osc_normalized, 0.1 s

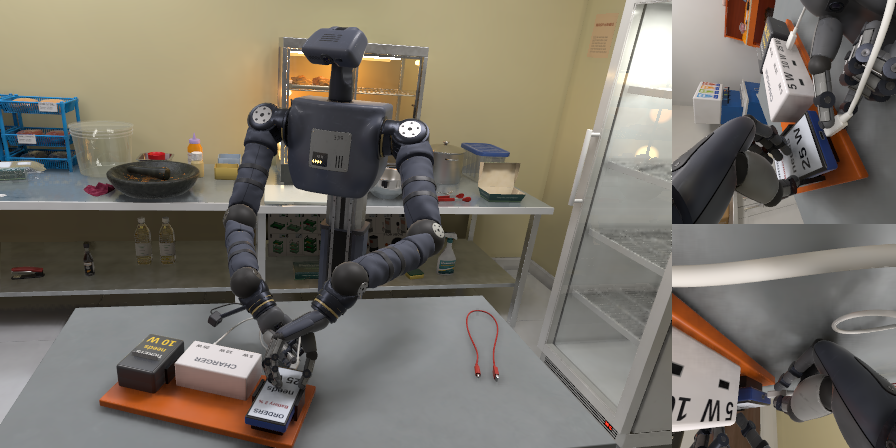R 657 126 38, 67 74 -1, -34 29 -89, 0, tips 10 33 125, 17 50 125, 6 45 63, -10 43 56, -22 41 51. L 743 158 70, 55 19 -81, -35 94 -1, 28, tips 15 -25 124, 21 -68 125, 4 -68 125, -12 -69 122, -28 -71 109. Base. Camera 1413 430 666, -89 -27 -35, -31 95 6

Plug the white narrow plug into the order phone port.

[0.000, 0.000, 0.000, 0.000, 0.000, 0.000, 1.00, 0.000, 0.000, 0.000, 0.000, 0.000, 0.000, 0.000, 0.002, 0.012, 0.000, -0.006, 0.006, 0.003, 0.003, 0.008, 0.000, 0.000, 0.000, 0.000, 0.000, 0.000, 0.31, 0.000, 0.000, 0.000, 0.000, 0.000, 0.000, 0.000, 0.000, 0.000, 0.000, 0.000, 0.000, 0.000, 0.000, 0.000, 0.000, 0.000, 0.000]
